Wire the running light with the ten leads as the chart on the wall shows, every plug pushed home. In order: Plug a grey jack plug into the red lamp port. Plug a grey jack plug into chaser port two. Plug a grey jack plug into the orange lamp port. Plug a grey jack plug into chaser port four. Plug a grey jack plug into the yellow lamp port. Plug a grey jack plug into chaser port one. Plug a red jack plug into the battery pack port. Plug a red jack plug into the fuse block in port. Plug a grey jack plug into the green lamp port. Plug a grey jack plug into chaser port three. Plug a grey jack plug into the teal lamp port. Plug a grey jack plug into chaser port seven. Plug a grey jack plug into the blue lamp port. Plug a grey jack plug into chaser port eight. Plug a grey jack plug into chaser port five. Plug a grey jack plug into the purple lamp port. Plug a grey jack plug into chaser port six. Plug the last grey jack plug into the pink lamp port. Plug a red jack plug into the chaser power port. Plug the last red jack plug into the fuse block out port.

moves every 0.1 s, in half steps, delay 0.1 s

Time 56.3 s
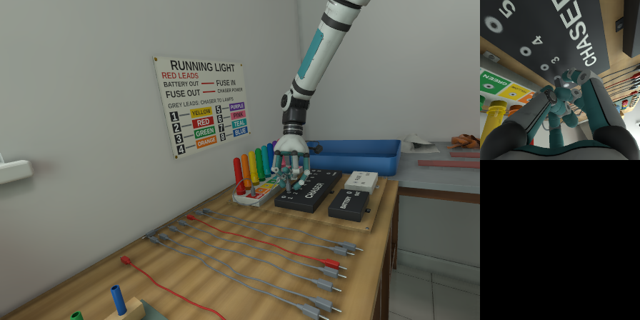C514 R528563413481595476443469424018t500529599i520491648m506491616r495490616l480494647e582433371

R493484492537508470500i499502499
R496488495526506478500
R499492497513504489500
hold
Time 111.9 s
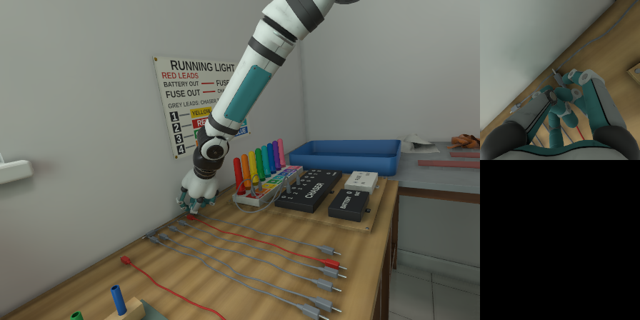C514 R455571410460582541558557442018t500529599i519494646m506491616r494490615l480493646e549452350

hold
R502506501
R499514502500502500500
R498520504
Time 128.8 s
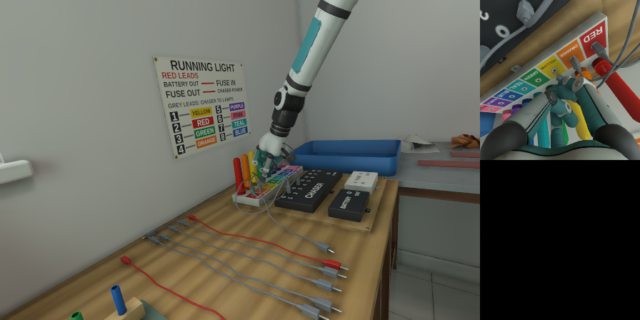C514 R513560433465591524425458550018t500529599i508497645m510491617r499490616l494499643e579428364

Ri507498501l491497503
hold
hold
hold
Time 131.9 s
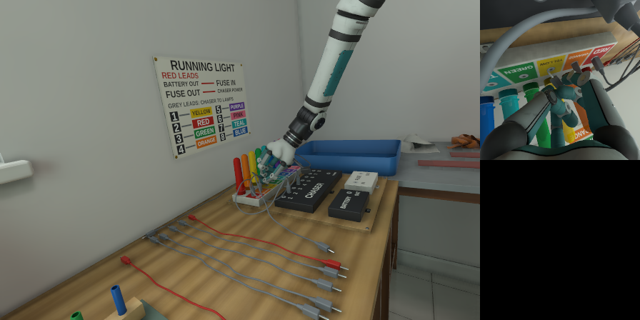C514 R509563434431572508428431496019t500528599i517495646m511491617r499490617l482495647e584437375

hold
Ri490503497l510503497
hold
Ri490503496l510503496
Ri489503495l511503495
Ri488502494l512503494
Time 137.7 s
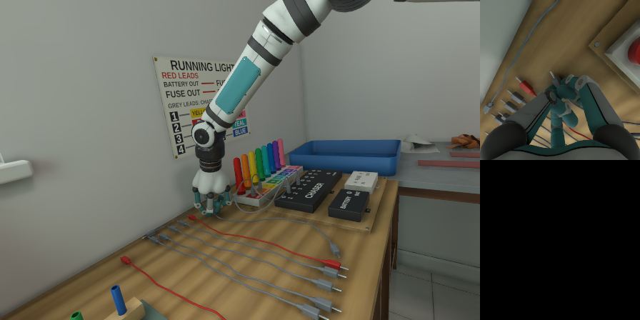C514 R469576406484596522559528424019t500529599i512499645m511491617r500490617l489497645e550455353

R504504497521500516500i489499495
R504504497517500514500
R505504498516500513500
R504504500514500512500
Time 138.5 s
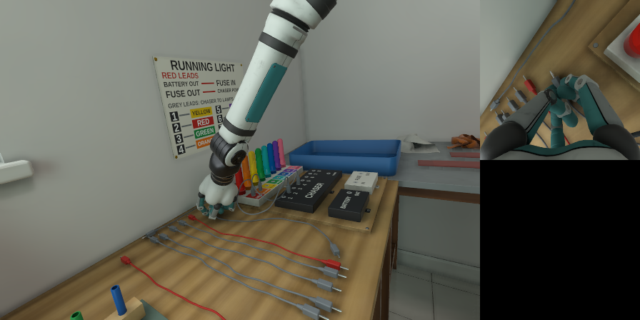C514 R469576406466583545551556435019t500528599i512498646m511491617r500490617l489497646e551447348

R504504500513500509500
R504504500512500511500
R502502501510500510500
hold
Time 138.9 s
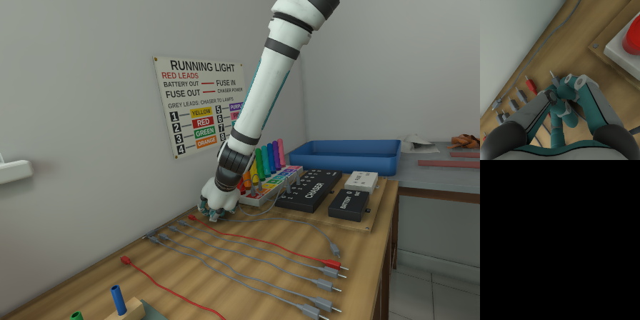C514 R469576406460576552547565441019t500529599i512497646m511491617r500490617l489497646e550447347

R502500501
hold
hold
Ri506498500l494498500
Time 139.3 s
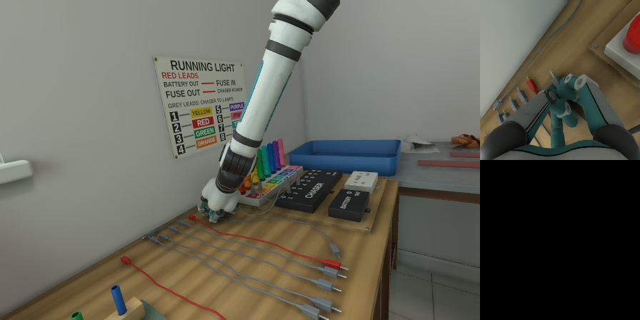C514 R469576406459574553546567442019t500528599i512497646m511491617r500490617l489497646e550447347

hold
Ri507498500l493498500
Ri507498500l493498500
Ri506498500l496499500
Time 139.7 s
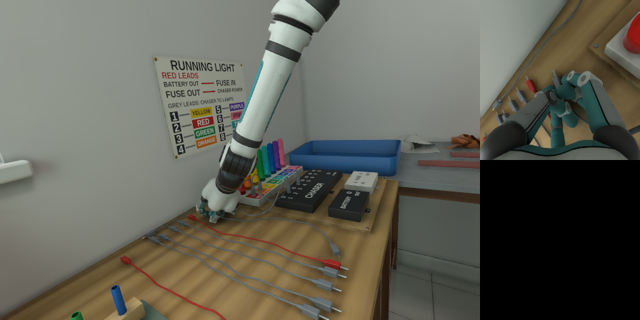C514 R469576406459574553546567442019t500529599i517495646m511491617r500490617l483495645e550448347

Ri502499501l498499501
Ri500499501
hold
hold
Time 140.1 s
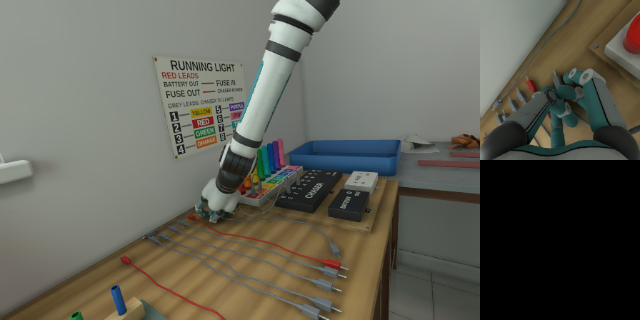C514 R469576406459574553546567442019t500529599i521494646m511491617r500490617l480494646e550448347

Ri499500500l501500500
hold
R500498500500504500500
R501500498501510503500
R501500498503514504500
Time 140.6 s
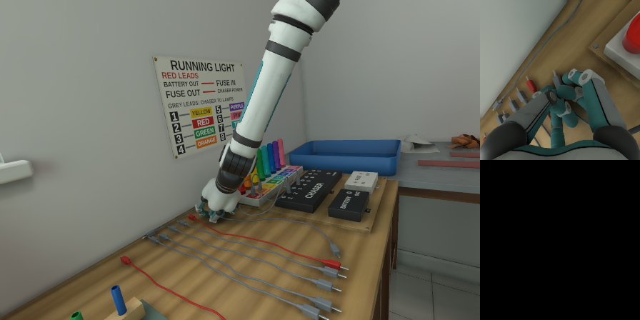C514 R469576406460574553545567441019t500529599i520494646m511491617r500490617l481494646e550448346

R501500498501510503500
hold
R504498502500502500500
hold
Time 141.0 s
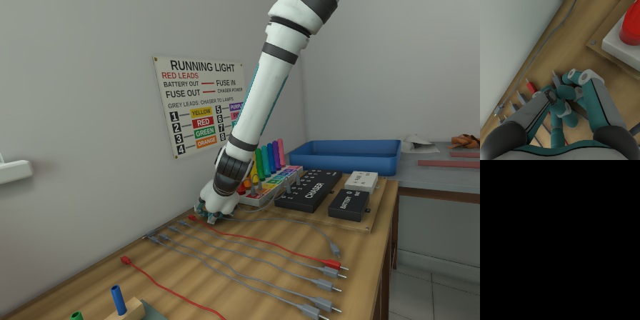C514 R469577406462573557540568439019t500529599i519494646m511491617r500490617l481494646e548449345

R503498499
hold
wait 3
Ri492503498l508503498
Ri487504494l513504494
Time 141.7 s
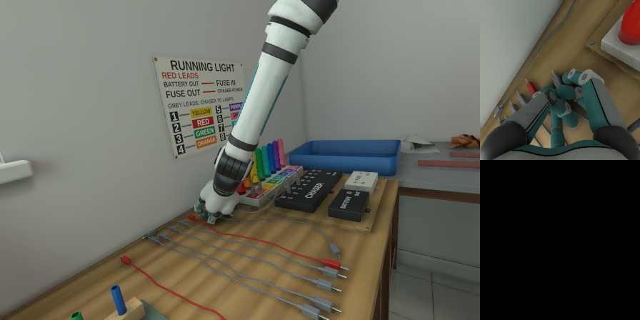C514 R469577406463573557540568438019t500529599i519494646m511491617r500490617l481494646e548449345

Ri486505492l513504493
Ri487504491l513504492
Ri487503491l513503491
Ri487502491
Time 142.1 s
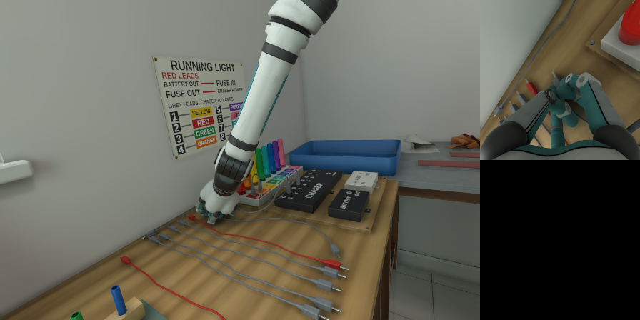C514 R469577406463573557540568438019t500528599i511498643m511491617r500490617l488497643e548449345

hold
Ri487501492
hold
hold
R504486502
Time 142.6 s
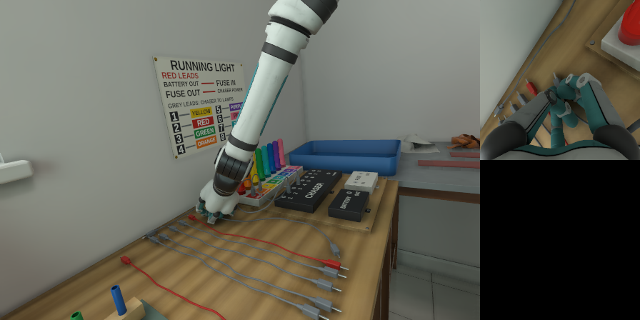C514 R469577406463573557540568438019t500529599i511498642m511491617r500490617l489498642e548449345

R505468503
R516436504
R528414506500502500500
R538410505490514501500
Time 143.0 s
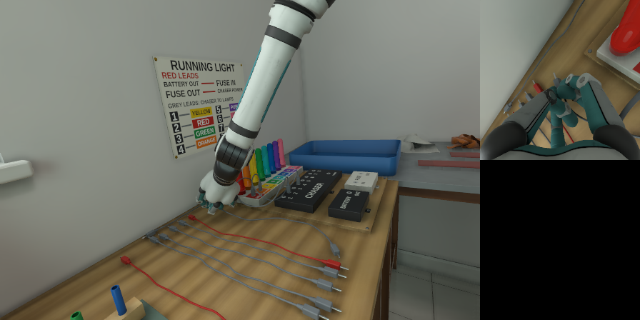C514 R472565406463573557539568438019t500528599i511498642m511491617r500490617l489499642e554439344

R546424500480526503500
R549436495474536506500
R552446492470542509500
R560452490466550513500
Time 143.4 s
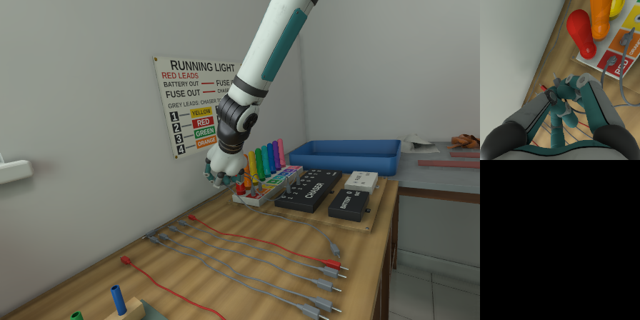C514 R482551405472581552519557420019t500529599i511498642m511491617r500490617l489499642e563427341

R569454490462560516500
R574462490460566519500
R573470492460570524500
R570482497462572525500
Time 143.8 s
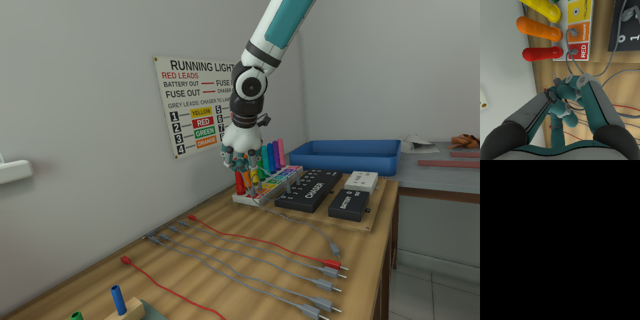C514 R495543403480589540478536409019t500528599i511498642m511491617r500490617l489499642e572419341

R566492504462574525500
R562502516461574526500
R555510528461572526500
R547520539460570528500
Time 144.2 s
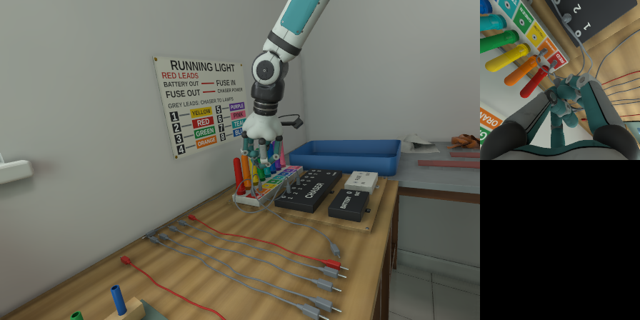C514 R510543406479595522424499435019t500529599i511498642m511491617r500490617l489499642e582415345

R538528548460566531500
R527532558462558532500
R517536564466552534500
R509540567470546534500
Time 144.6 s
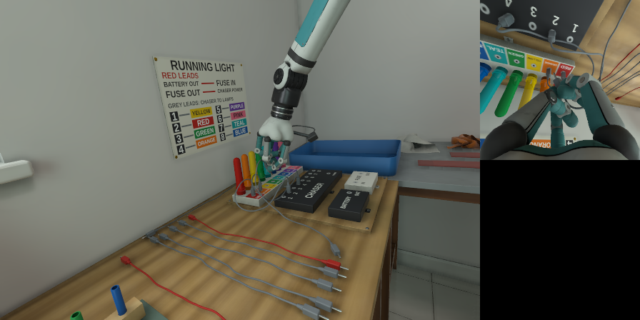C514 R515549415466594509409470473019t500529599i511498642m511491617r500490617l489499642e584418353

R504544568475540534500
R499540561483528527500
R497534548490514518500
R498522529496506507500
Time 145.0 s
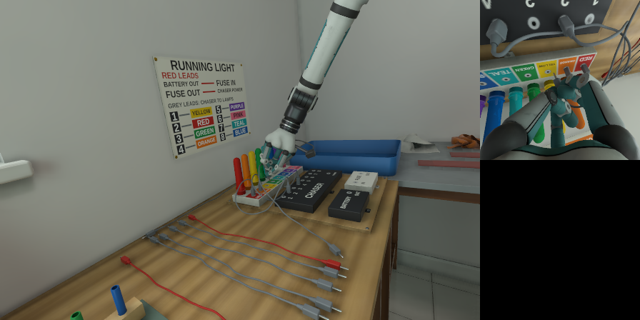C514 R514559430448585505415448503019t500529599i511498642m511491617r500490617l489499642e585430369

R500512512
hold
R500498500502500501500
hold
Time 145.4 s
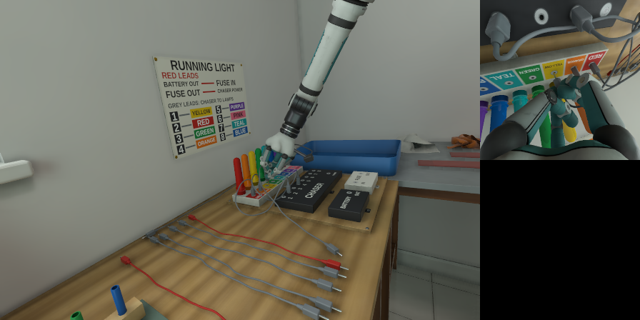C514 R514561432448585505415447505019t500529599i511498642m511491617r500490617l489499642e584432371

hold
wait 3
R499498497
hold
hold
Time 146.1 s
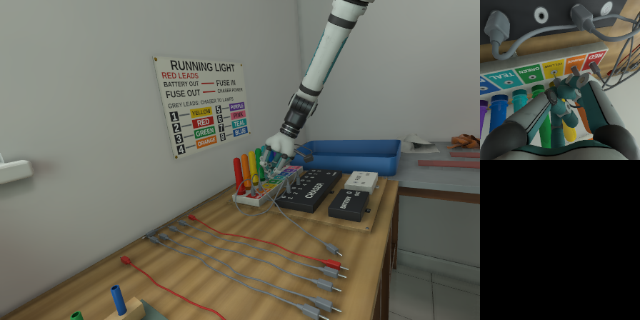C514 R514561432447585505415447504019t500529599i511498642m511491617r500490617l489499642e584432371

hold
R500500500499502502500
R497500501497504501500
R496502500
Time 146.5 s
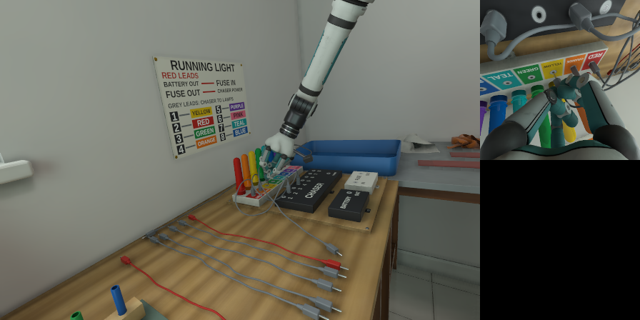C514 R513561432447585505415447506019t500528599i511498642m511491617r500490617l489499642e584432371

R495504502
R495504502
R496504503
R497504501
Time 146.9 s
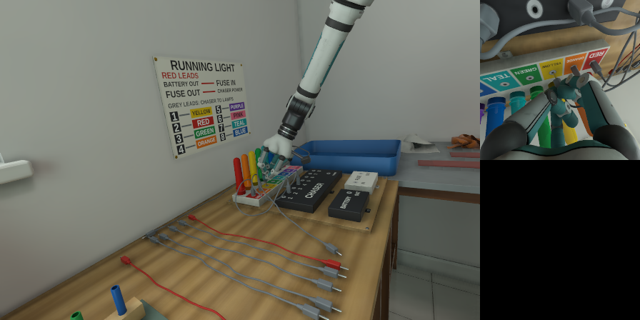C514 R512562432447585505415447506019t500529599i511498642m511491617r500490617l489499642e583433372

R497502501
R500502500500500504500
R505502498501500507500
R511502497501500510500
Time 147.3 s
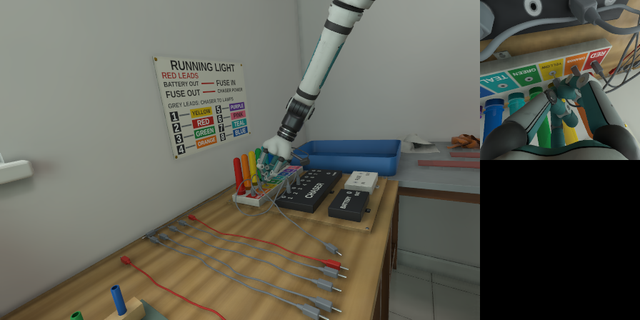C514 R512563433445584505417445506019t500528599i511499642m511491617r500490617l489499642e583434372

R513502498502500513500
R511504497500500512500
R510502499501500507500
R505502498
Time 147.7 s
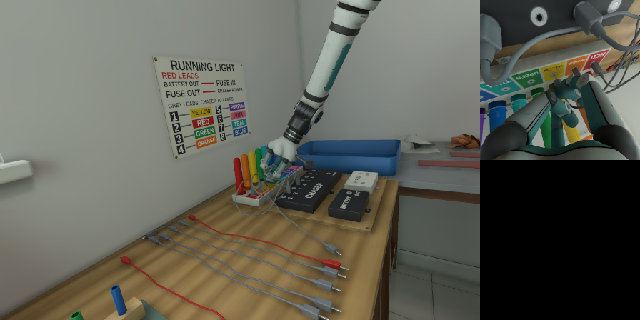C514 R514563432439579506421439506019t500529599i511499642m511491617r500490617l489500642e585434374

R503500499501500503500
R501500498
hold
hold
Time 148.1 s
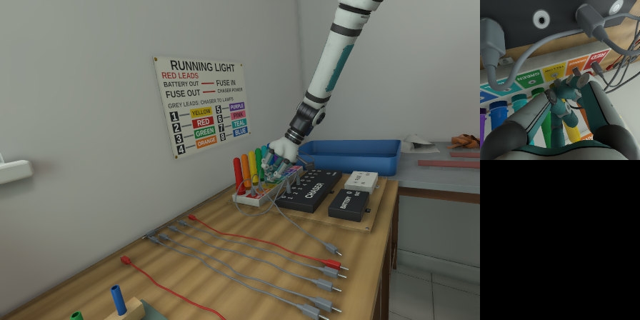C514 R514563432438578506422438506019t500529599i511499642m511491617r500490617l489500642e585434374

R501504498
R501508498
R503510499
R503512499
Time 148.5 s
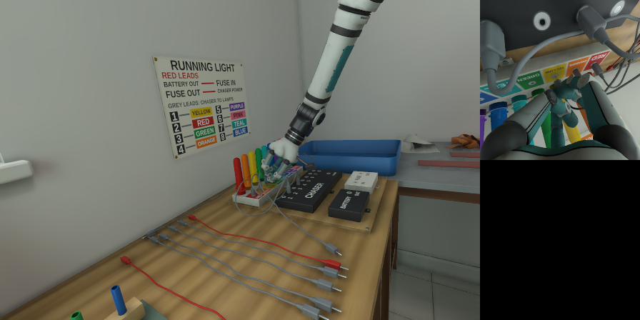C514 R514564432438578506422438506019t500529599i511500641m511491617r500490617l489501641e585435374

R502512496
R502508496
R501508498
hold
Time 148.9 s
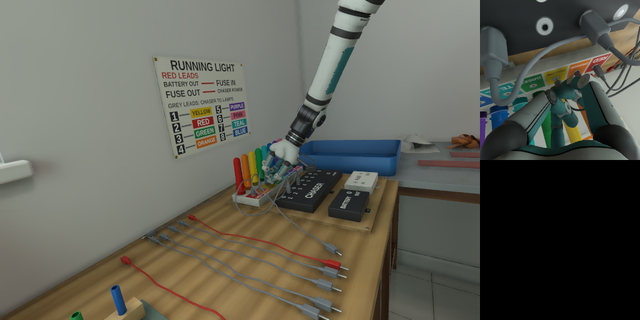C514 R514565432438578506422438506019t500529599i511501641m511491617r500490617l489502641e585435375

hold
hold
Ri506497500l494497500
hold
Ri506496500l494496500
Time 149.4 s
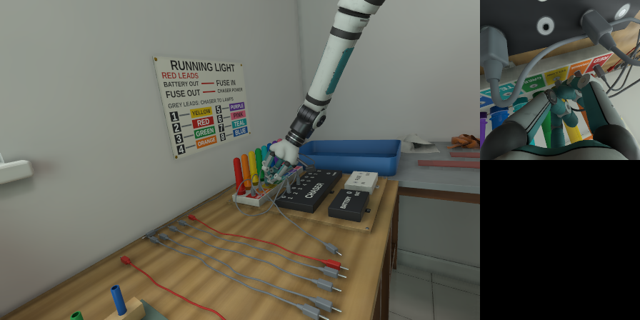C514 R514566432438578506422438506019t500529599i513500640m511491617r500490617l487501641e585436375

Ri506497500l494496500
Ri507496504l493495504
Ri502497504l497497504
Ri498498502l502498502
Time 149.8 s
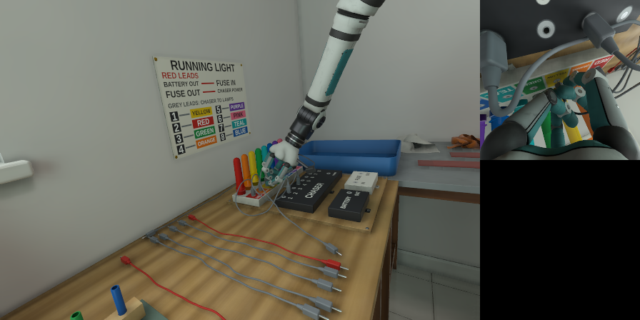C514 R514566432438579506422438506019t500529599i519497641m511491617r500490617l481497641e584436375

Ri498499502l503499502
Ri499499502l501499502
hold
hold
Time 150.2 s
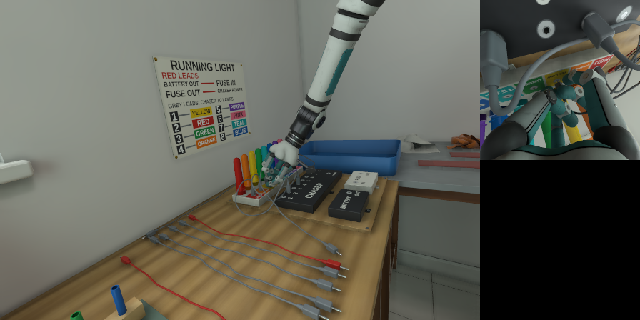C514 R514566432438579506422438506019t500528599i519494645m511491617r500490617l481494646e584436375

Ri500500501l500500501
R501496498499500497500
R499490497499498490500
R496482500498496483500
R495476502496494477500
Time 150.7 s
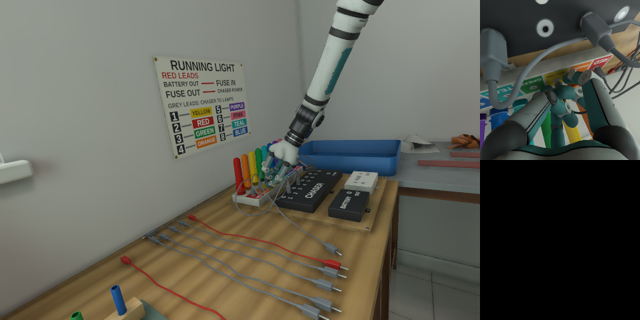C514 R514565432442581505419442505019t500529599i519494647m511491617r500490617l480494647e584435373

R495474502497496476500
R495478502498496478500
R497484501500498484500
hold
